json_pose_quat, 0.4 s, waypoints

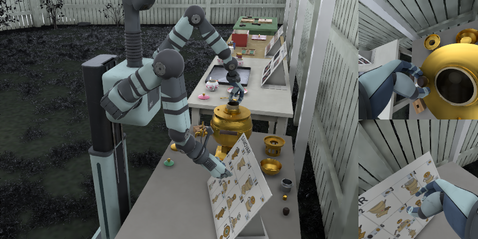R 473 -190 932, 36 73 -58, 70 -62 -35, 20, tips 12 17 104, 13 62 105, 5 37 62, -8 33 56. L 433 349 975, -25 -25 -94, -66 -67 35, 34, tips 13 -16 104, 20 -62 105, 6 -62 106, -8 -34 55. Base. Camera 570 -1180 1611, -24 87 -44, 96 27 0
{"right": {"position": [0.473, -0.190, 0.932], "rotation": [0.322, -0.840, -0.292, -0.324], "gripper": 0.020, "thumb": [0.012, 0.017, 0.104], "index": [0.013, 0.062, 0.105], "middle": [0.005, 0.037, 0.062], "ring": [-0.008, 0.033, 0.056]}, "left": {"position": [0.433, 0.349, 0.975], "rotation": [0.163, 0.910, -0.374, -0.070], "gripper": 0.034, "thumb": [0.013, -0.016, 0.104], "index": [0.020, -0.062, 0.105], "middle": [0.006, -0.062, 0.106], "ring": [-0.008, -0.034, 0.055]}, "base": [0.000, 0.000, 0.000]}

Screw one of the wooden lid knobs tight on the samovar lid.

{"left": {"position": [0.432, 0.349, 0.975], "rotation": [0.174, 0.984, 0.035, 0.001], "gripper": 0.033, "thumb": [0.012, -0.016, 0.104], "middle": [0.006, -0.063, 0.105]}}
